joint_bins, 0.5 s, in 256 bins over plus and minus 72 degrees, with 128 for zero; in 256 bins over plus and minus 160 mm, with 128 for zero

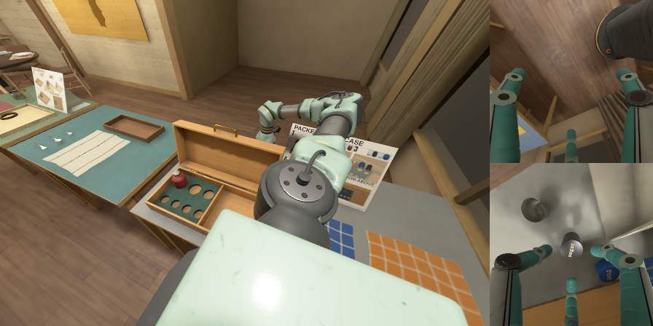R joints 95 106 -116 89 -114 80 15, 206 -678 912, 0 0 -100, -59 81 0, 68, tips 0 -42 146, 36 21 147, -36 21 147. L joints 109 29 65 111 27 121 84, 124 597 1197, 0 0 -100, 0 -100 0, 142, tips 0 82 147, 71 -41 147, -71 -41 147. Torso joints 448. Base. Head -67 46. Camera 55 -75 1485, 27 -64 -72, -92 -39 0

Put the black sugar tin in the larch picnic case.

130 126 121 126 131 122 130 122 128 128 128 128 128 128 128 128 128 128 128 128 128 128 128 128 255 128 128 128 128 128 128 128 128 128 128 128 128 128 128 128
